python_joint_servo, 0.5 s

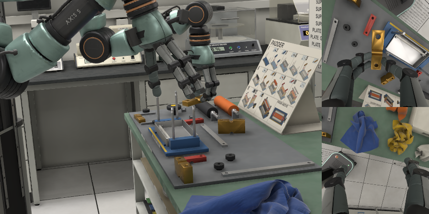R joints 11 18 121 23 -111 57, 489 -280 1135, 31 7 -95, 67 -72 17, 126, tips 0 -75 146, 12 74 147, -12 74 147. L joints 4 5 107 5 -110 -34, 429 259 1003, 0 0 -100, -82 58 0, 18, tips 0 20 144, 12 -14 146, -12 -14 146. Torso joints 923. Base. Camera 740 -1221 1332, -28 93 -23, 96 27 -5
right.servo_j([0.189, 0.316, 2.105, 0.409, -1.941, 1.002])
right.gripper.move(0.126)
right.move_thumb(0.000, -0.075, 0.146)
right.move_index(0.012, 0.074, 0.147)
right.move_middle(-0.012, 0.074, 0.147)
left.servo_j([0.061, 0.083, 1.869, 0.087, -1.922, -0.587])
left.gripper.move(0.018)
left.move_thumb(0.000, 0.020, 0.144)
left.move_index(0.012, -0.014, 0.146)
left.move_middle(-0.012, -0.014, 0.146)
torso.move(0.923)
base.move(0.000, 0.000, 0.000)

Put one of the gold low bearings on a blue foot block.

right.servo_j([0.190, 0.315, 2.103, 0.408, -1.940, 1.001])
left.servo_j([-0.066, 0.018, 1.994, 0.020, -1.922, -1.090])
left.gripper.move(0.003)
left.move_thumb(0.000, -0.005, 0.132)
left.move_index(0.012, 0.006, 0.136)
left.move_middle(-0.012, 0.007, 0.137)
